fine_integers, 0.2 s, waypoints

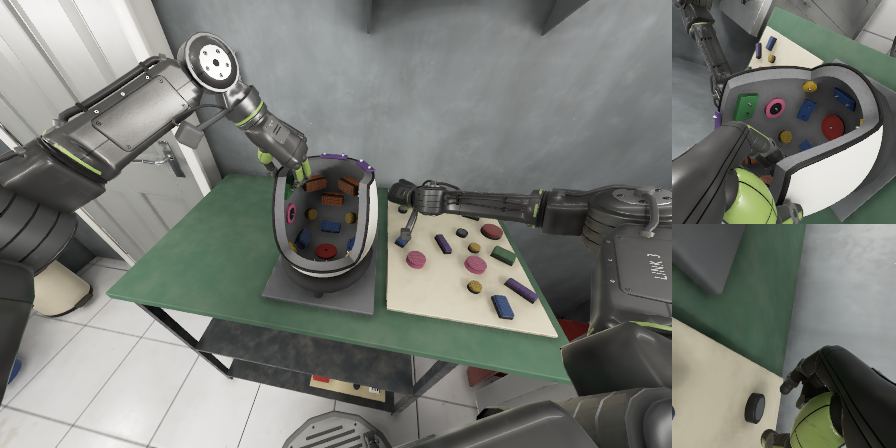R 633 -389 47, 46 -57 -68, 81 59 5, 26, tips 15 18 124, 15 74 125, 6 44 74, -10 41 66, -22 40 59. L 533 -22 251, 41 2 -91, 46 86 23, 26, tips 13 -22 123, 20 -63 125, 6 -62 126, -10 -43 56, -22 -41 51. Base. Camera 105 -22 507, 71 -18 -68, -24 -97 0
63307,-38935,4700,10907,20930,-4146,2606,1523,1810,12425,1542,7449,12526,633,4381,7375,-1026,4081,6551,-2156,3979,5854,53349,-2194,25066,7240,26307,1780,2601,1282,-2162,12325,2014,-6281,12525,563,-6245,12587,-1024,-4270,5572,-2183,-4140,5117,0,0,0

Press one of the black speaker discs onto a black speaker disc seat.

63341,-38936,5129,10933,20908,-4142,2567,1502,1819,12422,1553,7475,12527,633,4386,7390,-1028,3987,6577,-2141,3880,5969,53372,-2200,24916,7241,26267,1814,1110,2186,-7655,9225,1991,-3723,11418,485,-3914,11263,-1056,-4214,5580,-2113,-4056,5208,-15,-9,-1
